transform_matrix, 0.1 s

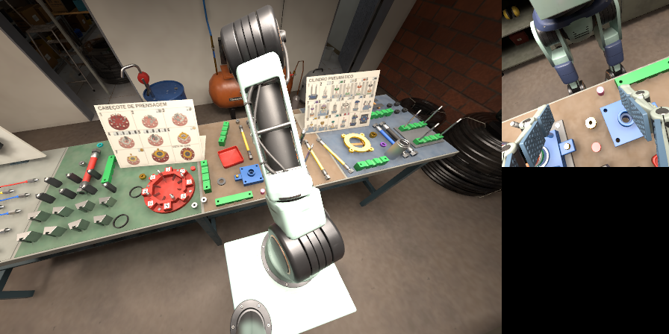R 421 -64 236, -67 9 -74, 14 99 -1, 86. Base. Camera -10 116 701, 56 -15 -82, -26 -97 0
matrix: -0.733 0.140 -0.666 0.421 0.109 0.990 0.087 -0.064 0.672 -0.009 -0.741 0.236; gripper: 0.086
base: 0.000 0.000 0.000

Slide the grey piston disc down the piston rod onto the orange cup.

matrix: -0.672 0.415 -0.613 0.420 0.314 0.910 0.273 -0.015 0.671 -0.009 -0.742 0.204
